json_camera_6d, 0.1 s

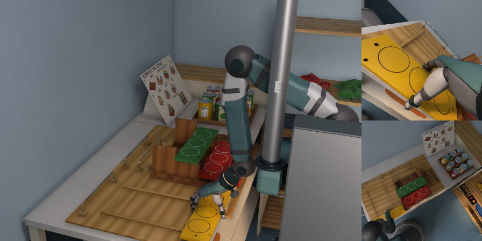R 98 328 1565, -1 91 41, -94 -15 31, 96, tips 16 -10 124, 22 103 125, 4 101 125. Base. Camera 969, 1 -91 -41
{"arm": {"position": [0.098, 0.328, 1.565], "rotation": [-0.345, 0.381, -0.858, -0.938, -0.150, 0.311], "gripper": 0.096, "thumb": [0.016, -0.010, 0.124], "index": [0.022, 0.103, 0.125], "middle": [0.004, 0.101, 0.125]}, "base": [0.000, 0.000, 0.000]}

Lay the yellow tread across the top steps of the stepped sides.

{"arm": {"position": [0.098, 0.328, 1.565], "rotation": [-0.345, 0.381, -0.858, -0.938, -0.150, 0.311], "gripper": 0.080, "thumb": [0.016, 0.015, 0.127], "index": [0.021, 0.086, 0.127], "middle": [0.004, 0.094, 0.125]}, "base": [0.000, 0.000, 0.000]}
